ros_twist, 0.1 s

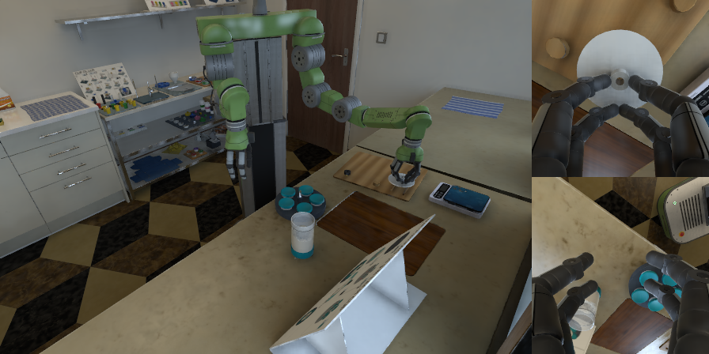R 561 -215 235, -1 0 -100, -92 40 1, 57, tips 18 -37 146, 18 36 147, -18 36 147, -18 -36 147. L 567 425 71, 0 -1 -100, 39 92 -1, 17, tips 18 15 147, 18 -18 147, -18 -8 144, -18 6 144. Base. Camera 1434 -332 759, -82 19 -54, 25 97 -5

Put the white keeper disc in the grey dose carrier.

right_twist: {linear: {x: 0.000, y: 0.000, z: 0.000}, angular: {x: 0.00, y: 0.00, z: 0.00}}
right_gripper: {position: 0.057}
right_thumb: {thumb_x: 0.000, thumb_y: 0.000, thumb_z: 0.000}
right_index: {index_x: 0.000, index_y: 0.000, index_z: 0.000}
right_middle: {middle_x: 0.000, middle_y: 0.000, middle_z: 0.000}
right_ring: {ring_x: 0.000, ring_y: 0.000, ring_z: 0.000}
left_twist: {linear: {x: -0.011, y: -0.098, z: 0.018}, angular: {x: 0.00, y: 0.00, z: -0.18}}
left_gripper: {position: 0.002}
left_thumb: {thumb_x: 0.000, thumb_y: 0.000, thumb_z: 0.000}
left_index: {index_x: 0.000, index_y: 0.000, index_z: 0.000}
left_middle: {middle_x: 0.000, middle_y: 0.000, middle_z: 0.000}
left_ring: {ring_x: 0.000, ring_y: 0.000, ring_z: 0.000}
cmd_vel: {linear: {x: 0.000, y: 0.000}, angular: {z: 0.00}}
